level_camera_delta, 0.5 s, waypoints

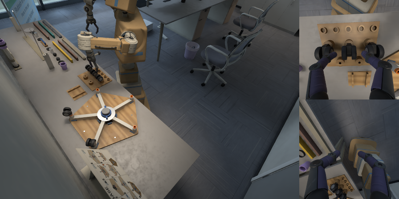R -500 878 1585, 0 100 0, 95 0 32, 46, tips 0 -31 146, 0 31 147. L -402 958 1127, 4 100 4, 70 0 -72, 64, tips 0 41 146, 0 -40 146. Base. Camera 1067, 7 76 64, 100 -9 0

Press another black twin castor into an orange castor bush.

R500500500500500500499t500500500i500500500 L498540500500500500483t500491500i500509500 B500500500
